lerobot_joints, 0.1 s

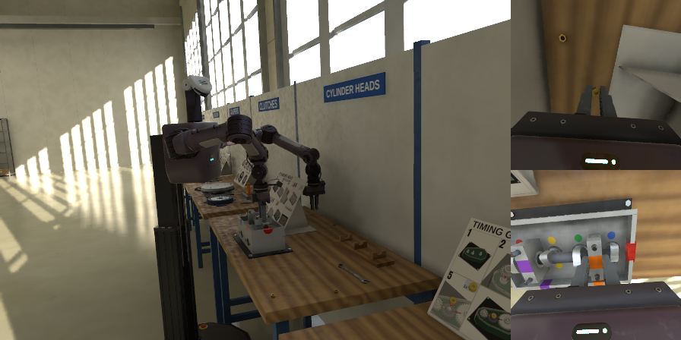R joints 103 18 -116 116 -65 1 -25, 364 -40 145, 1 0 -100, 50 -87 0, 21. L joints 93 44 -121 71 -63 11 61, 555 350 93, 0 0 -100, -85 -53 0, 12. Torso joints 816. Base. Camera 757 -1594 579, -26 96 -13, 97 25 -6
{"right_j1.pos": 102.7, "right_j2.pos": 18.1, "right_j3.pos": -116.4, "right_j4.pos": 115.8, "right_j5.pos": -64.6, "right_j6.pos": 0.8, "right_j7.pos": -24.8, "right_grip.pos": 20, "left_j1.pos": 93.1, "left_j2.pos": 43.9, "left_j3.pos": -120.5, "left_j4.pos": 70.8, "left_j5.pos": -63.5, "left_j6.pos": 10.9, "left_j7.pos": 60.9, "left_grip.pos": 11, "t1.pos": 815.6, "forward.pos": 0.0, "left.pos": 0.0, "turn_left.pos": 0.0}

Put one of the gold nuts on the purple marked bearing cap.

{"right_j1.pos": 102.2, "right_j2.pos": 18.0, "right_j3.pos": -116.7, "right_j4.pos": 115.5, "right_j5.pos": -64.2, "right_j6.pos": 0.3, "right_j7.pos": -25.1, "right_grip.pos": 9, "left_j1.pos": 93.1, "left_j2.pos": 43.9, "left_j3.pos": -120.5, "left_j4.pos": 70.8, "left_j5.pos": -63.5, "left_j6.pos": 10.9, "left_j7.pos": 60.9, "left_grip.pos": 0, "t1.pos": 815.6, "forward.pos": 0.0, "left.pos": 0.0, "turn_left.pos": 0.0}
